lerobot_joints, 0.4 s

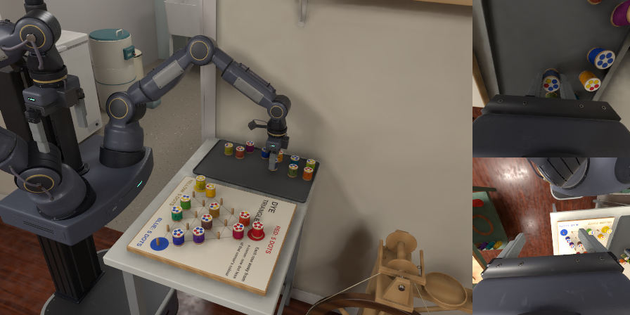R joints -40 -21 -5 101 -20 111 29, 220 -240 371, 0 0 -100, 0 100 0, 110. L joints 7 47 -4 70 -19 61 2, 580 314 43, 0 0 -100, -5 100 0, 32. Torso joints 521. Base. Camera 813 -786 791, -27 79 -55, 94 35 4
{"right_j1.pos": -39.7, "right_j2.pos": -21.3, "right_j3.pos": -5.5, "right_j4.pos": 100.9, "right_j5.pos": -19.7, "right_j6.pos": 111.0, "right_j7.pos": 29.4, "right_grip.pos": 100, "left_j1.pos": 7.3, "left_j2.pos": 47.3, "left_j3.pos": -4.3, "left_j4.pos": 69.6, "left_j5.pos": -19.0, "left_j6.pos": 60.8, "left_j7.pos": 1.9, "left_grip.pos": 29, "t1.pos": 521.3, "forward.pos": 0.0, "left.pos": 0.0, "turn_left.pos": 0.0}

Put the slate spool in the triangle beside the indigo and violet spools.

{"right_j1.pos": -39.7, "right_j2.pos": -21.3, "right_j3.pos": -5.5, "right_j4.pos": 100.9, "right_j5.pos": -19.7, "right_j6.pos": 111.0, "right_j7.pos": 29.4, "right_grip.pos": 100, "left_j1.pos": 2.3, "left_j2.pos": 40.6, "left_j3.pos": -2.4, "left_j4.pos": 72.9, "left_j5.pos": -20.1, "left_j6.pos": 66.2, "left_j7.pos": 6.8, "left_grip.pos": 22, "t1.pos": 521.2, "forward.pos": 0.0, "left.pos": 0.0, "turn_left.pos": 0.0}
